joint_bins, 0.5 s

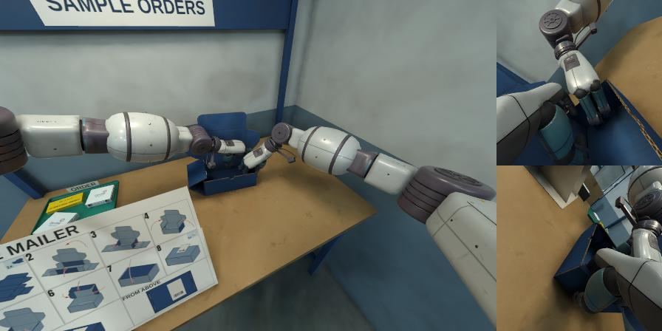R joints 100 29 -80 79 104 -57 -79, 816 19 29, 31 12 -94, -35 94 1, 3, tips 21 49 151, 29 72 153, 6 73 152. L joints 122 42 -115 94 79 -14 -4, 846 81 68, 35 -10 -93, -44 86 -26, 27, tips 24 -25 133, 25 -91 134, 8 -55 93. Torso joints 425. Base. Head 3 40. Camera 223 4 568, 77 4 -64, 5 -100 0

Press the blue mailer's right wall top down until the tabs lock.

128 128 128 128 128 128 128 0 128 128 128 128 128 128 128 129 128 127 128 128 127 127 129 128 58 128 128 128 128 129 129 128 128 128 128 128 128 128 128 128
